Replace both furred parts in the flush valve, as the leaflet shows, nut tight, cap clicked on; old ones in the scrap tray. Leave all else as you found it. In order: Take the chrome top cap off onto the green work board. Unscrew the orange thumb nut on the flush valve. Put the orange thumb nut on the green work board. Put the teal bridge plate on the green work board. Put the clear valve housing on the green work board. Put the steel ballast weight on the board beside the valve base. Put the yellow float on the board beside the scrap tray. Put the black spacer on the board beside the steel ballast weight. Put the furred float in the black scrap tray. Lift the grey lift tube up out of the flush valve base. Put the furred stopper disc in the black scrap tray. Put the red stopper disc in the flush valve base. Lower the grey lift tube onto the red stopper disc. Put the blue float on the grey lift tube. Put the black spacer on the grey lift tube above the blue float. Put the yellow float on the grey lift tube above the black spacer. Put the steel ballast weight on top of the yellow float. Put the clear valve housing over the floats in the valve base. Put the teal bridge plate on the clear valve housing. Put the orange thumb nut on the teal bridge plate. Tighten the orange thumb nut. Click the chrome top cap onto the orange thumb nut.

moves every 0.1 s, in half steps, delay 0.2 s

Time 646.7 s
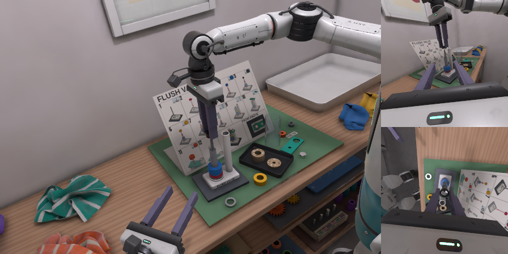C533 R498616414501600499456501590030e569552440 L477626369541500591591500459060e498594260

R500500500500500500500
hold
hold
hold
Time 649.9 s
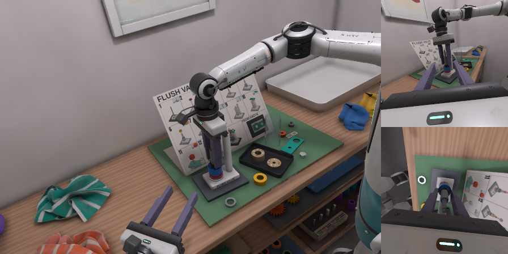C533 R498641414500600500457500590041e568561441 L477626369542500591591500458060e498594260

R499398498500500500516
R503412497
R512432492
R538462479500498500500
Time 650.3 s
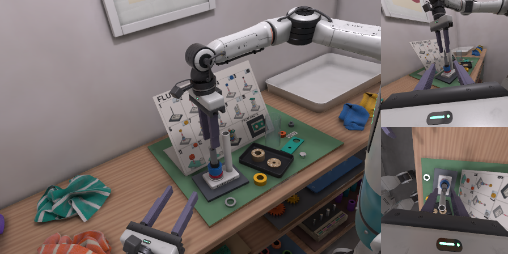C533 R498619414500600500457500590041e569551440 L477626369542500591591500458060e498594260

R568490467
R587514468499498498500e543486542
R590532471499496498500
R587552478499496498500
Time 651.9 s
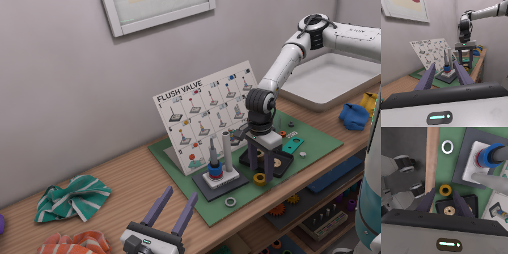C533 R534659409500600500450500586057e584566458 L477626369541500591591500459060e498594260

hold
R498512501
R498524501
R500528500
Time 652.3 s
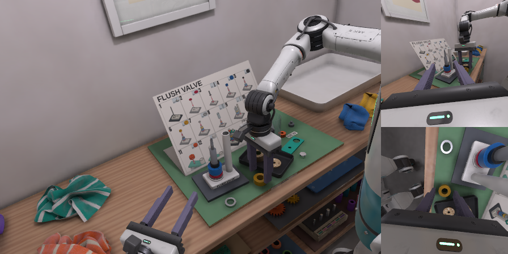C533 R533660409500600500450500586057e584567458 L477626369541500591591500459060e498594260

R500524500
R500514500
hold
hold
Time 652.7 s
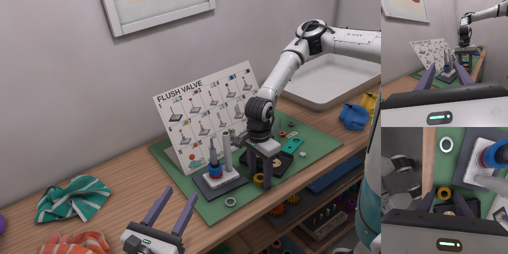C533 R533665409500600500450500586057e584570458 L477626369541500591591500459060e498594260

R500500500500500500483
hold
hold
hold
hold
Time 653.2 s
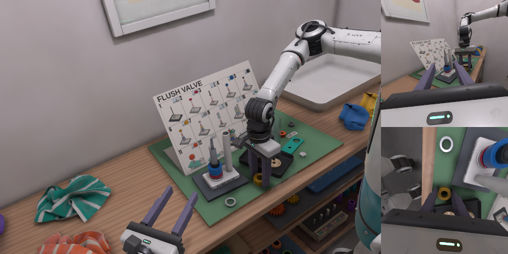C533 R533665409500600500450500586042e584570458 L477626369541500591591500459060e498594260

hold
R503484497
R507466494
R509440487500502500500
R510418483
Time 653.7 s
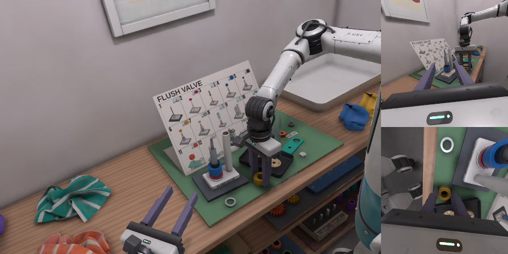C533 R534662409500600500450500586042e584568458 L477626369542500591591500458060e498594260

R501404481500502500500
R489400482500504500500
R472404487e489450482
R455410494499504498500e480454474
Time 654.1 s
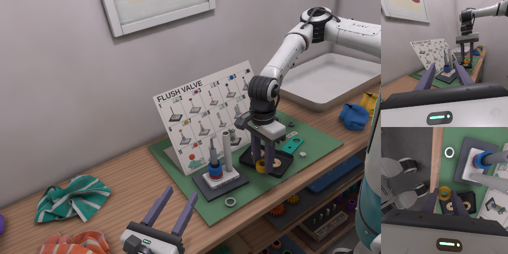C533 R534642405499600500452499588042e585558458 L477626369542500591591500458060e498594260

R440418502
R432426508500502500500
R423438515500504500500
R416450519
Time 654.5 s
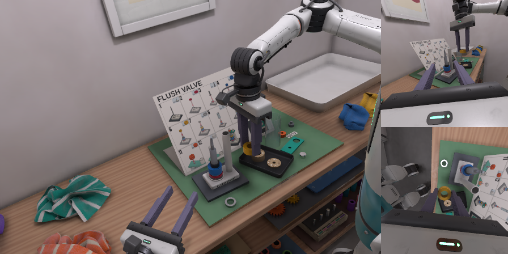C533 R522623405500600500454500589042e580550452 L477626369542500591591500458060e498594260

R412468528500502500500
R414482534501504502500
R436498532
R461506523
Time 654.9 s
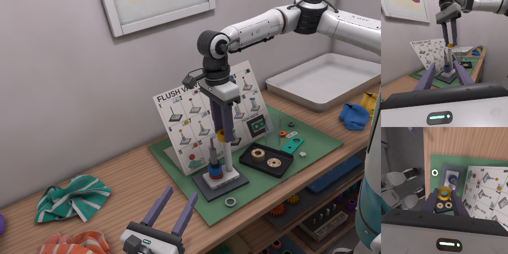C533 R503615411501600499456501590042e571549442 L477626369541500591591500459060e498594260

R481506515
hold
hold
R500502500
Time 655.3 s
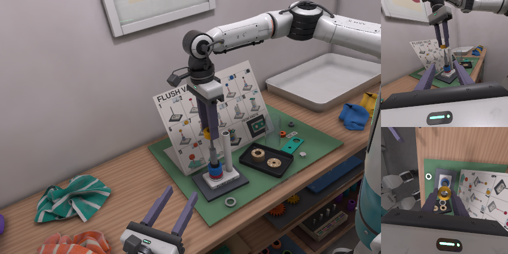C533 R498616414500600500456500590042e569551439 L477626369541500591591500459060e498594260

hold
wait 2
R500502500
hold
hold
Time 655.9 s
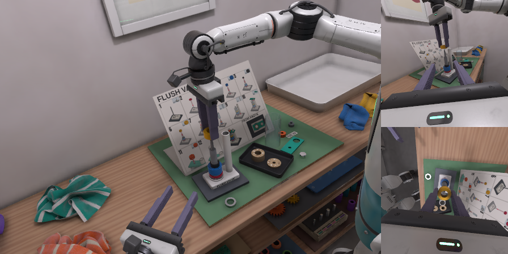C533 R498616414500600500456500590042e569551440 L477626369541500591591500459060e498594260

hold
R500516500
R500536500
R500552500
R498558501
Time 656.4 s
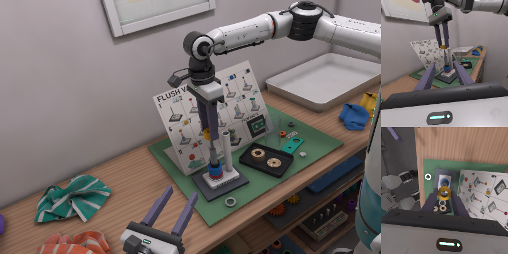C533 R498619414500600500456500590042e569553440 L477626369542500591591500458060e498594260

R500554500
R500544500
R500550500
R500562500
